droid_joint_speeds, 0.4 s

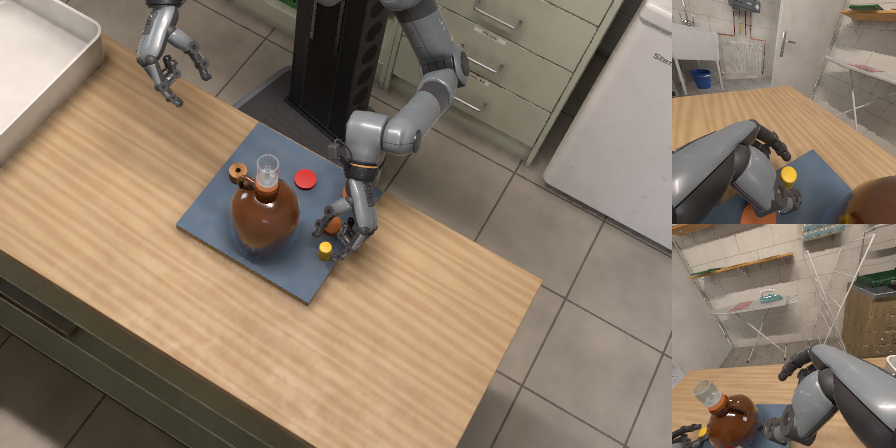R joints 100 47 -74 97 -98 47 -82, 523 168 295, -9 71 -70, 99 1 -11, 35, tips 17 11 123, 27 81 125, 6 44 74, -13 40 67. L joints -19 27 34 125 -159 72 -95, 467 477 63, 68 -18 -71, -11 -98 14, 24, tips 17 -18 124, 26 -73 125, 6 -44 75, -13 -40 67. Torso joints 578. Camera 1087 875 1476, -41 -26 -88, -68 73 10

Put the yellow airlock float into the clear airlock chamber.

[0.00, 0.00, 0.00, 0.00, 0.00, 0.00, 0.00, 0.64, 0.000, 0.000, 0.000, 0.000, 0.000, 0.000, 0.000, 0.000, 0.000, 0.000, 0.000, 0.000, -0.01, -0.01, -0.02, -0.02, -0.01, -0.03, 0.00, 0.78, 0.000, 0.000, 0.000, 0.000, 0.000, 0.000, 0.000, 0.000, 0.001, 0.000, -0.001, 0.003, 0.000]
